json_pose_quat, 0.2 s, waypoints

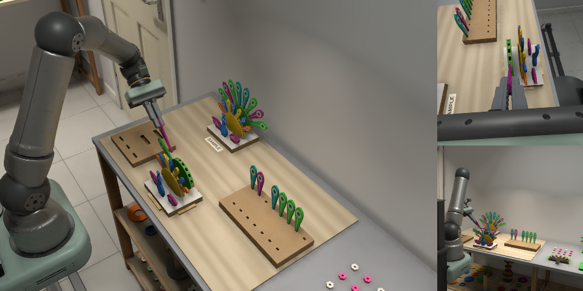R 449 77 185, -1 -74 -68, -100 1 0, 5. Camera 12 -855 971, 43 62 -65, 82 -58 0
{"arm": {"position": [0.449, 0.077, 0.185], "rotation": [0.286, 0.644, -0.650, 0.283], "gripper": 0.005}}

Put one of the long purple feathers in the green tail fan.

{"arm": {"position": [0.448, 0.081, 0.175], "rotation": [0.285, 0.644, -0.651, 0.283], "gripper": 0.006}}
